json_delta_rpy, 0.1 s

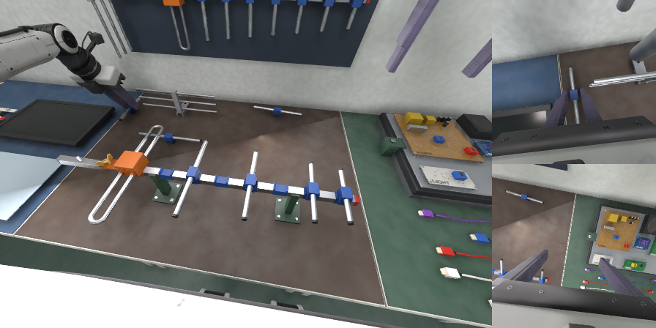R 550 -285 273, 0 0 -100, 0 -100 0, 128. L 671 509 33, 39 -1 -92, -3 -100 0, 32. Base. Head 8 52. Camera 145 10 434, 61 9 -78, 14 -99 0

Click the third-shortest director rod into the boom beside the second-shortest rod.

{"left": {"position": {"x": -0.6, "y": -0.3, "z": 0.3}, "rotation": {"roll": 0.0, "pitch": 0.0, "yaw": 0.2}, "grip": 0.00}}
